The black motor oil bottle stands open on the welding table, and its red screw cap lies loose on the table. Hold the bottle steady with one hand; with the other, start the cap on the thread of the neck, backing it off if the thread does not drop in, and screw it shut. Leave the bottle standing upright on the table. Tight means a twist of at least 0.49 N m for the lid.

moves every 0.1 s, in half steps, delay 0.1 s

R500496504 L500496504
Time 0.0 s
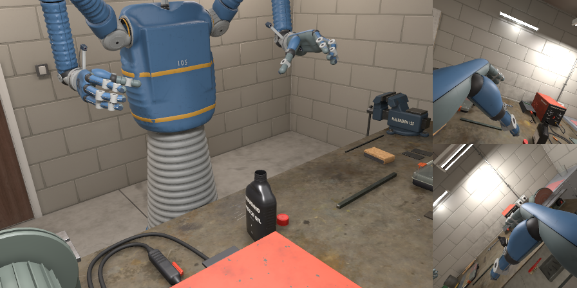C524 R419580559597521492494493400154t526483696i537667699m507668700r478668694e361470591 L580570594474545415420540545154t526517696i537333699m507332700r478331694e561464716

Li499500500m500503500
Li496500500m500531498r500517502
L501498503i493500499m501569477r500566490
Li492500499m503585440r502593454
Li494499499m503560433r504577417
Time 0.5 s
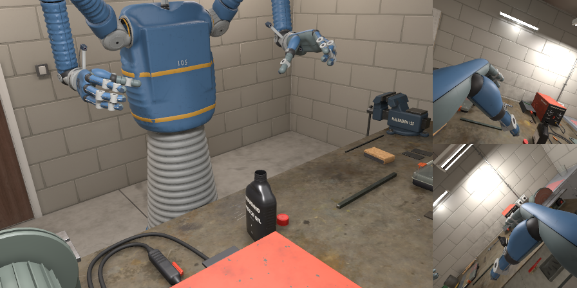C524 R419579559597521492494493400154t526483696i537667699m507668700r478668694e361470591 L580570594474545415420540545140t526517696i533334698m507370694r478359695e561463716

Lm503525454r504534428
Li499500500
Lm500501490r500500489
Lm500500493
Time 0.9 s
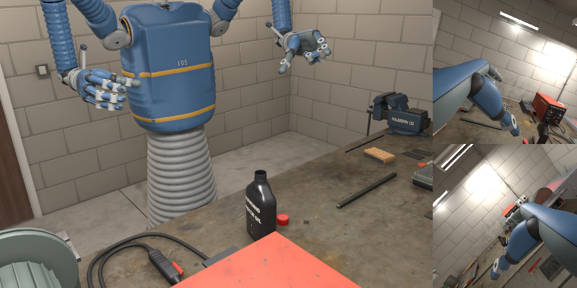C524 R419579559597521492494493400154t526483696i537667699m507668700r478668694e361470591 L580570594474545415420540545110t527518696i527332697m511430627r482435609e561463716

R501500503 L500500504r500500499
R502506504e504512498 L500506504e503518492
R502518504e504524498 L500518504e503528492
R500530504e506536499 L501532506e503542492
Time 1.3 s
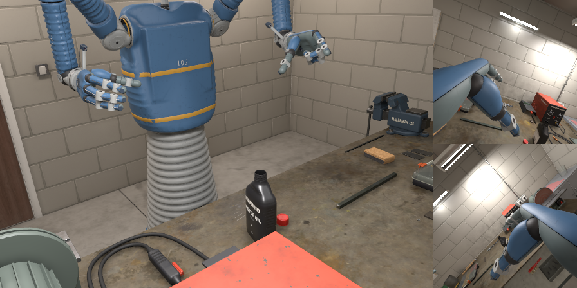C524 R419580559597521492494493400154t526483696i537667699m507668700r478668694e361472590 L580571594474545415420540545110t527518696i527333697m511430620r482435606e561465716

R500542504e504548498 L502544504e505554492
R500552504e502558494 L502554504e506562490
R501560503e498566489 L501560503e509568486
R501556503e499562490 L500556504e507566488
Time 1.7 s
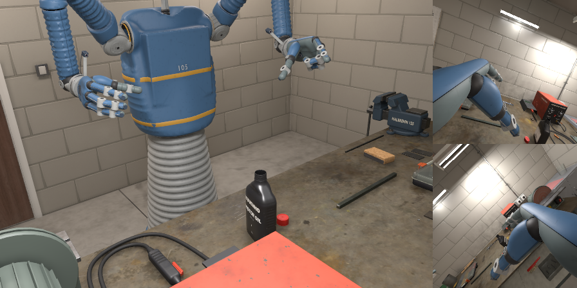C524 R419588559597521492494493400154t526483696i537667699m507668700r478668694e360481590 L580579594474545415420540545110t526518696i527333697m511430620r482435606e561474715

R500552504e502558494 L500552504e505562489
R500548504e504554498 L500548504e503560492
R500546504e507550500 L500548504e500558493
R500548504e507552500 L500548504e503558492
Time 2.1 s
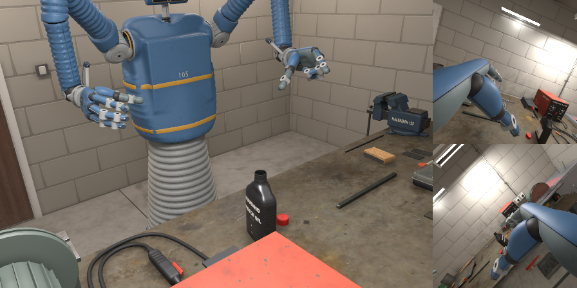C524 R419598559597521492494493400154t526483696i537667699m507668700r478668694e360490589 L580588594474545415420540545110t526518696i527333697m511430620r482435606e562483715

R501546503e507550500 L501546503e502558494
R501550503e504554498 L501550503e503558492
R501548503e506552499 L501548503e501558491
R500548504e504552500 L500548504e500558493
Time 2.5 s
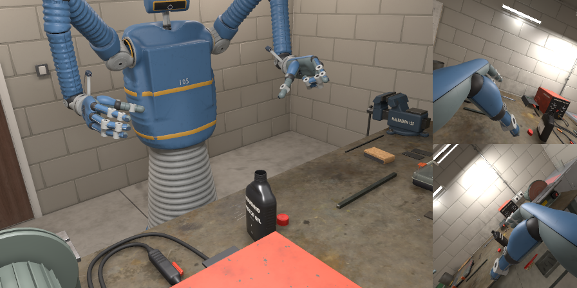C524 R419607559597521492494493400154t526483696i537667699m507668700r478668694e360499589 L580597594474545415420540545110t526518696i527333697m511430620r482435606e562491715

R500548504e504552500 L500548504e500558493
R500550504e506554499 L501550506e503560492
R500550504e504556498 L501552506e504560490
R501550503e504556498 L502552504e504560490
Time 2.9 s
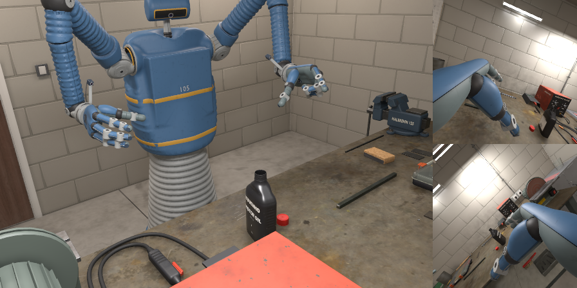C524 R419616559597521492494493400154t526483696i537667699m507668700r478668694e360508589 L580606594474545415420540545110t526518696i527333697m511430620r482435606e562500715

R501548503e504554498 L501550503e503560492
R501546503e506552499 L501548503e502558494
R500546504e506552499 L500546504e502556494
R500546504e504550500 L500546504e502556494
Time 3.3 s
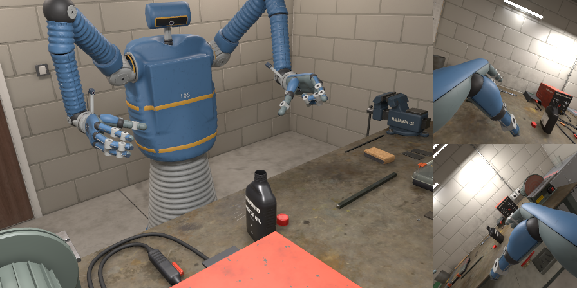C524 R419623559597521492494493400154t526483696i537667699m507668700r478668694e360514589 L580614594474545415420540545110t526518696i527333697m511430620r482435606e562507715

R500548504e506552499 L500548504e502558494
R501548503e504552500 L501548503e502558494
R501542503e507546504 L501544503e498554496
R501532503e509538508 L501534503e496546500
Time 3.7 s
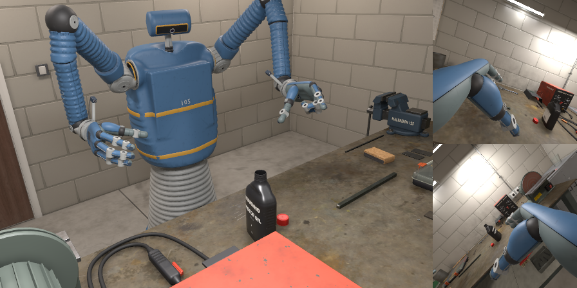C524 R419632559597521492494493400154t526483696i537667699m507668700r478668694e360523589 L580622594474545415420540545110t526518696i527333697m511430620r482435606e562516715

R500520504e510524506 L501520503e497534498
hold
hold
hold
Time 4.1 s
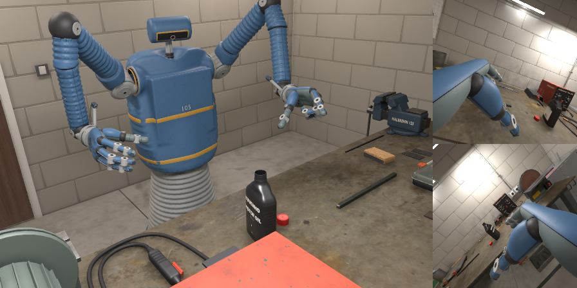C524 R419637559597521492494493400154t526483696i537667699m507668700r478668694e361528591 L580627594474545414420540545110t526518696i527333697m511430620r482435606e561521716

hold
hold
hold
R517498485499498502500t500501501i500499501m500498500r500498500 L496502488502500501500t500498501i500502501
R535498463499494502500t500504501i500496501m500495500r500495500 L492506469505500503500t500490502i499510503
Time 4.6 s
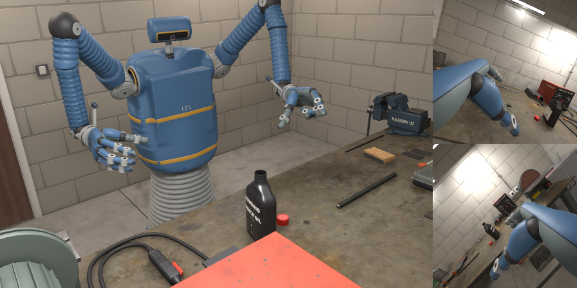C524 R419637559597521492494493400154t527483696i537667699m507667700r478668694e361528591 L580627594474545415420540545110t526517696i527333697m511430620r482435606e561521715

R559500433501490503500i500496501m500495500 L486512439510500504500t500489501i499511502
R573500411502488504500t500504501i500494500m500495500r500495500 L484516421511500505500t500489501i500512501
R580498399501488506500t500504501i500498500m501500500r500496500 L481516410513500506500t500489500i500507499
R584496394500490507500t500510502i500497501m500499500e567500495 L481516410513498506500t500488500i500504498
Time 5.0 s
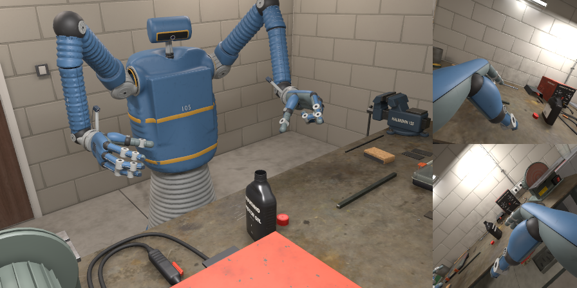C524 R429638548598522499501494400147t526487698i537660700m507662700r478662694e366527590 L577630583472549417420536548089t527504698i526349701m511430620r482435607e558522710

R582494393500490507500t500503500i500499500m500497500e569504492 L481516410514498504500t500489500i500507499
R580494392500492507500t500505501i500495501m500498500r500499500e569510489 L483516411512498503500t500489500i500511500
R578494391500492507500t500510502i500492501m500496500e563518483 L482516408512498503500t500489500i500512500
R580494389500492507500t500498500i500501500m500499500e561524479 L482518408514498504500t500490500i500512500
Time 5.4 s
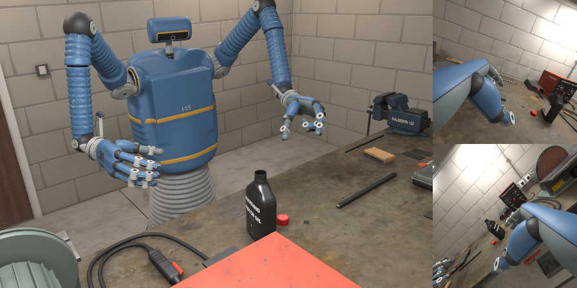C524 R442638530597524509510495401138t526494699i537657700m507660700r478660694e375528589 L574634567470554421419529551069t527490698i527359700m511430620r482435607e553525701

R580494389500492507500e560532476 L482520408514498504500t500490500i500512500
R581492390499494509500t500492498i500505499e561538475 L484520409512498503500t500491500i500512500
R581492390497494508500e560546472 L483524411512498503500t500491500i500512500
R581494390498494506500e561554468 L485522412511498505500t500491500i500511500
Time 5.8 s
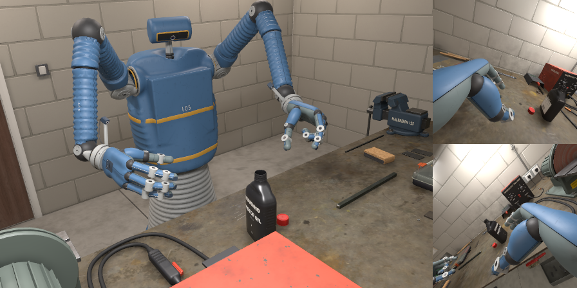C524 R456638511595527518519497402141t526492698i537658700m507659700r478660694e383533585 L571639551468559426418522553049t527477698i527375700m511430620r482435607e548529692

R583494392498494506500 L485526412511498505500t500491500i500505500
R585496393498494506500 L485528412512498503500t500502500i500501500
R588496395498494506500 L482530413512498503500t500495499i501508499m500500498r500500498
R590498396498496506500 L481532414512496503500t500497500i500503500m500499500r499500500
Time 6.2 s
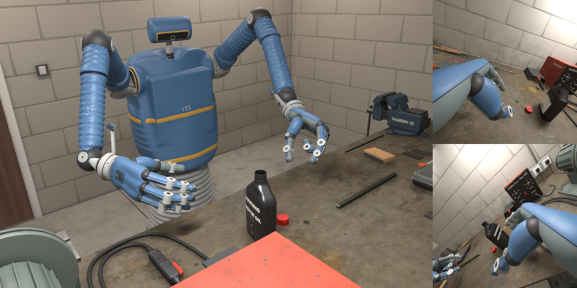C524 R471638491591530527529498404142t526491698i537659700m507659700r478660694e394546578 L568645534465565432418513555039t527471698i527383700m511430619r482435606e544539680

R591500401500496504500 L481534417511496505500t500489499i500507499m500500499r500500499
R594500408498496503500 L479536421510498504500t499498500i499498500m500500501r500500501
R594504420498496503500 L482536427510498504500
R594506430498498503500 L481538433508498503500
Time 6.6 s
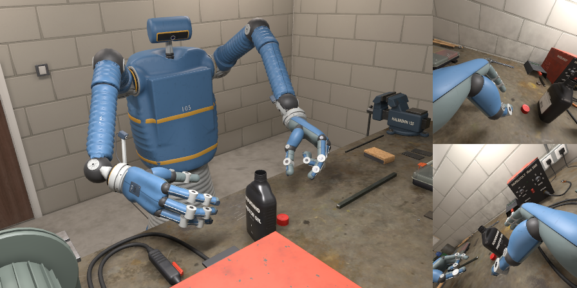C524 R485639476588532534536500407142t526491698i537659700m507659700r478660694e401558573 L565651521463568437418507556030t526464698i527386699m511430619r482435606e542547673

R594510446498500503500 L481538441508498503500
R596512461497502501500 L478540446508498503500
R588514480 L480538454506498502500
R576516496497506498500 L480532464
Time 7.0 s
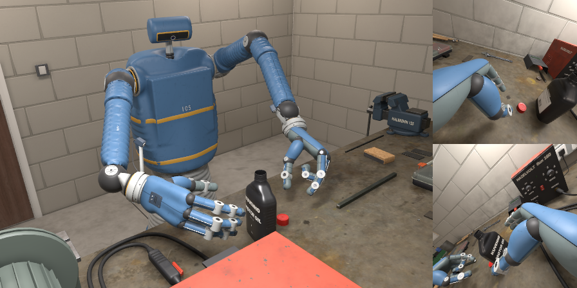C524 R500642466586535538541501409142t526491698i537659700m507659700r478660694e409578569 L561659511461571442418501557033t526466698i527385699m511430620r482435606e539559666

R555512506 L485524479500496500500
R531504510
L497502501498498499500
R502498508500502500500
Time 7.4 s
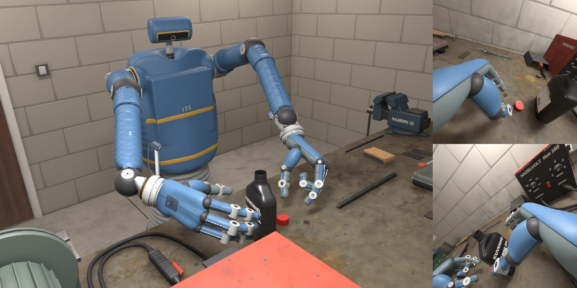C524 R509644466587534536539500408142t526491698i537659700m507659700r478660694e414584569 L559663506461572442417500556033t526466698i527384699m511430620r482435606e535566661

hold
hold
hold
hold
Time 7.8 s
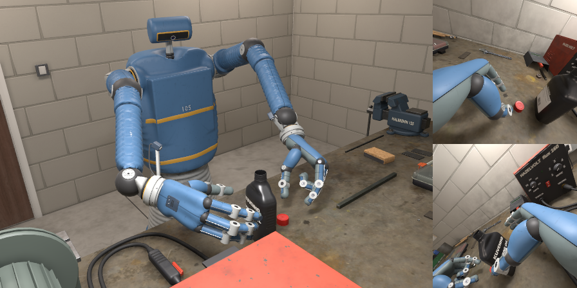C524 R509645466587534536539500408142t526491698i537659700m507659700r478660694e414584569 L559663506461572442417500556033t526466698i527384699m511430620r482435606e535566661

hold
L498494506
L497492508
hold
L498492506
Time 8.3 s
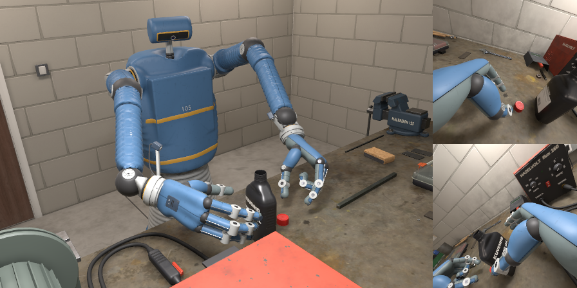C524 R509645466587534536538500408142t526491698i537659700m507659700r478660694e414584569 L559663507461572442417500556033t526466698i527384699m511430620r482435606e535565661

hold
hold
hold
L487498494
L472504485
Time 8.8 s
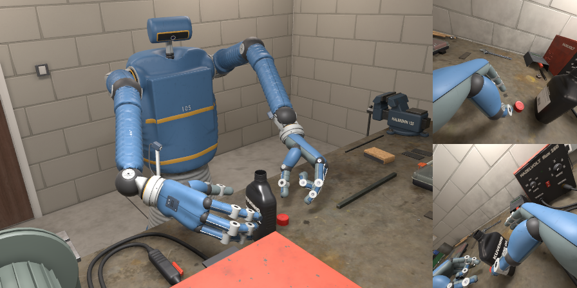C524 R509645466587534536538500408142t526491698i537659700m507659700r478660694e414584569 L559663507461572442417500556033t526466698i527384699m511430620r482435606e535565661

L459514472
L455524467
L457532463
L460538465
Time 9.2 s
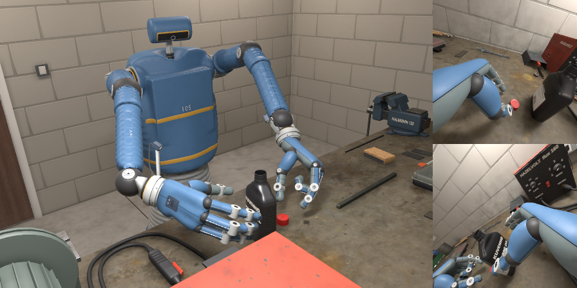C524 R509645466587534536538500408142t526491698i537659700m507659700r478660694e414584569 L552666501461572443417499556033t526466698i527384699m511430620r482435606e529572657

L470538472
L480532480498498499500
L486522489
R497494508 L492514495
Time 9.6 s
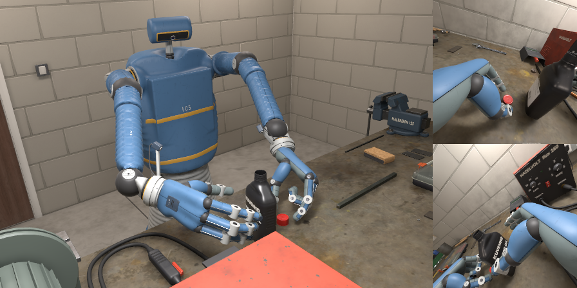C524 R509645466587534536538500408142t526491698i537659700m507659700r478660694e414584569 L548672496460572443417499556033t526466698i527384699m511430620r482435606e526580654

hold
hold
hold
Lt500496500i500503500
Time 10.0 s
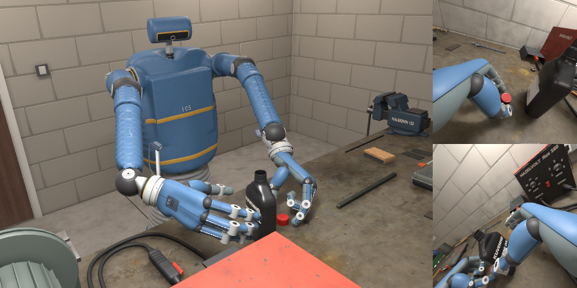C524 R509645466587534536538500408142t526491698i537659700m507659700r478660694e414583570 L547674495461572443417500556033t526466698i527384699m511430620r482435606e524584653

Lt500488500i501510500
Li501511500
L498496506t500491500i501510500
Lt501496499i501505499m500500499r500500499
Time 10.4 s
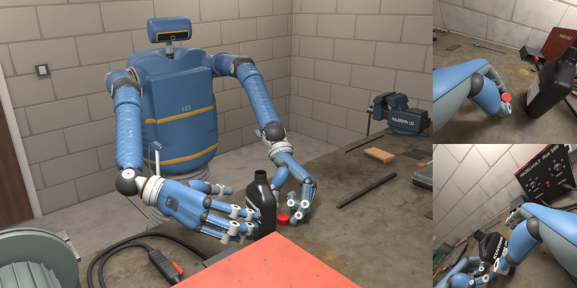C524 R509645466587534536538500408142t526491698i537659700m507659700r478660694e414584569 L547674495461572442417500556018t526456698i528393700m511430619r482435606e524584653

Lt501486496i502513496m500500495r500500496
Lt502476493i503522493m500501495r500500495
Lt501482495i502517495m500501495r500500495
Lt501489498i501510498m500500495r500500495
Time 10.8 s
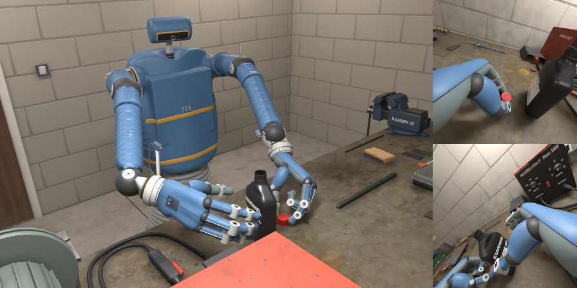C524 R509645466587534536538500408142t526491698i537659700m507659700r478660694e414584569 L547674495461572442417500556015t527454697i528395699m511430615r482435603e524584653

Lt501492498i501508498m500500495r500499495
Lm500500495r500499496
Lm500500495r500499496
Lm500500495r500499496
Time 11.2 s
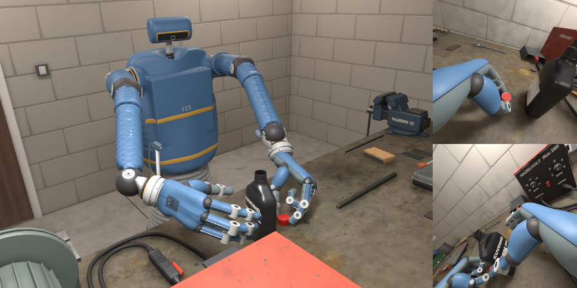C524 R509645466587534536538500408142t526491698i537659700m507659700r478660694e414584569 L547674495461572442417500556016t526455697i528395699m511431609r482434597e524583653

Lt501489498i501510498m500500495r500499496
hold
L501492510m500498497r500498498
L504486517
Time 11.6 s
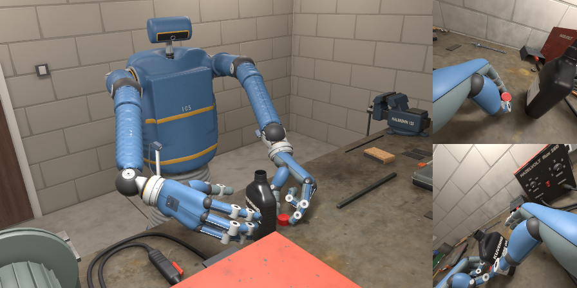C524 R509645466587534536538500408142t526491698i537659700m507659700r478660694e414584569 L547674495461572442417500556016t527454697i528395699m511430603r481433592e524583653

L511478531
R497494508 L518476547
L527478567t501487497i502513497m500499500r500500499
L535482584t501484496i502516496
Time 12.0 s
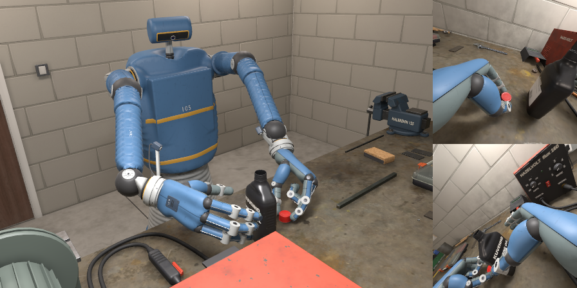C524 R509645466587534536539500408142t526491698i537659700m507659700r478660694e414583569 L550672500462572441416501555017t526454697i528394699m511429601r481431591e526573655

L540486594t502482495i503519495
L541490599t502479494i503521494
L538494600t503476493i504524493
L540496601t503475493i504525493e568464543
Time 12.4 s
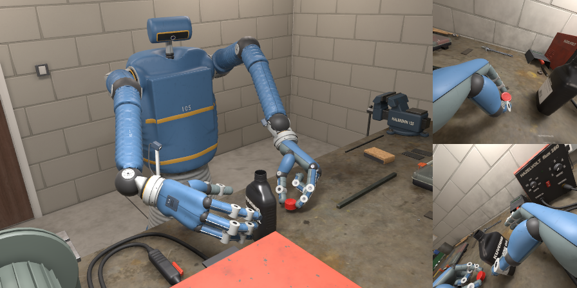C524 R509645466587534536539500408142t526491698i537659700m507659700r478660694e414584569 L556670513463571441416501554016t526453697i528395699m511428601r481431590e531562661

L538498600503504502500e568470546
L540502601
L540506601
L540510601
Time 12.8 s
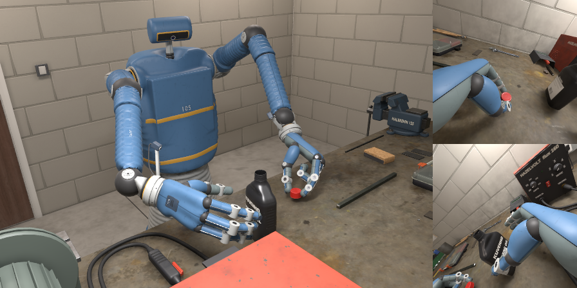C524 R509645466587534536539500408142t526491698i537659700m507659700r478660694e414584569 L564670531463572441416502554016t526453697i528395699m511428601r481431590e541550671

L537512592
L531516579
L521516556
L514516535
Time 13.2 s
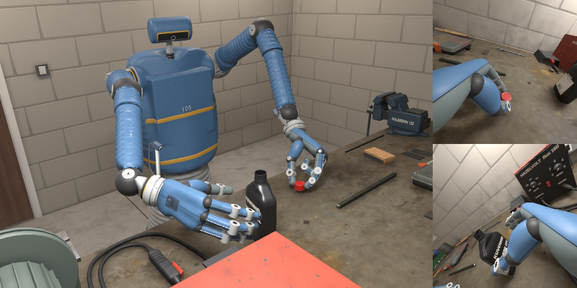C524 R509645466587534536539500408142t526491698i537659700m507659700r478660694e414584569 L571672546463572441416501555016t526453697i528395699m511428601r481431590e550547678

L507512519t502487497i502513497
Lt500499500i500501500
Lt500502500i500499500
Lt500503500i500498500
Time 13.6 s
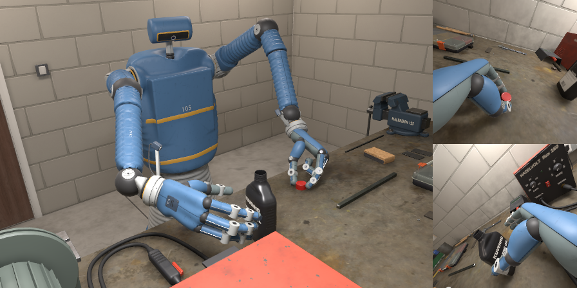C524 R509645466587534536538500408142t526491698i537659700m507659700r478660694e414584569 L572674549462572442417500555017t526454697i528394700m511428601r481431590e552548679

Lt500503500i500497500
Lt500508500i499493500m500501504r500502504
Lt500508500m500502511r500503509
Li499497500m500503512r500504510
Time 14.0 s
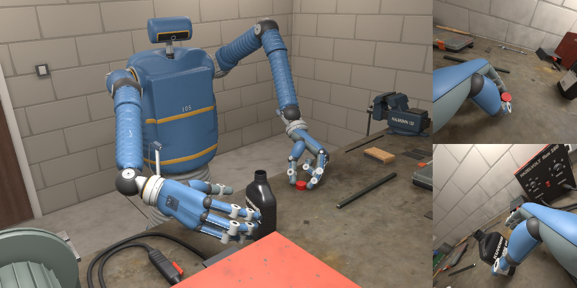C524 R509645466587534536538500408142t526491698i537659700m507659700r478660694e414584569 L572674549461572442417500556024t526459698i528390700m511428602r482432591e553548679

Lt500502500m499501511r500501509
Lm499500504r500500507
L498488503m500500504r500500505
L498474503m500499504r500500503
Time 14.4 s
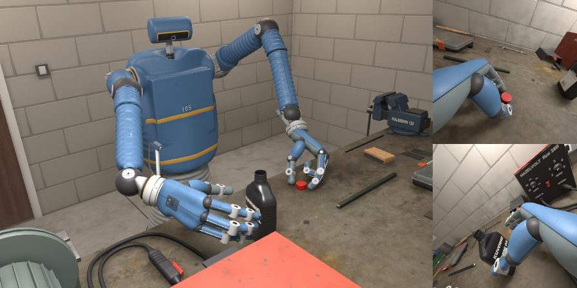C524 R509645466587534536538500408142t526491698i537659700m507659700r478660694e414584569 L572674549461572442417500556030t526464697i527386700m511431616r482435604e553548679

L498452503
L501436503r500500501
L501432503
L501440503
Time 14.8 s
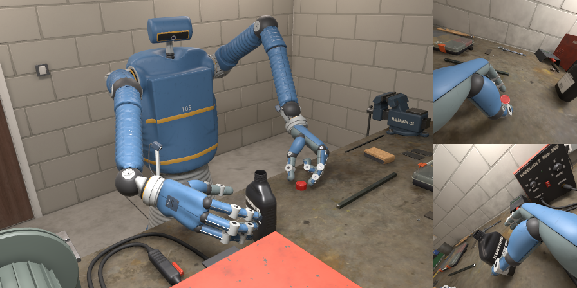C524 R509645466587534536539500408142t526491698i537659700m507659700r478660694e414584569 L572667549462572442417500555030t526464698i527386700m511430619r482435606e551542683

L500458504
L501476503
hold
hold
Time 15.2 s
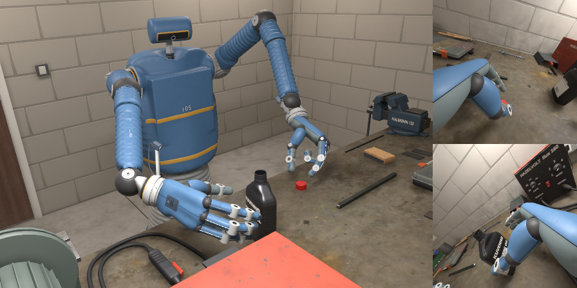C524 R509645466587534536538500408142t526491698i537659700m507659700r478660694e414584569 L572661549462572443417500555030t526464698i527386700m511430619r482435606e551539684

hold
L498496503
hold
hold
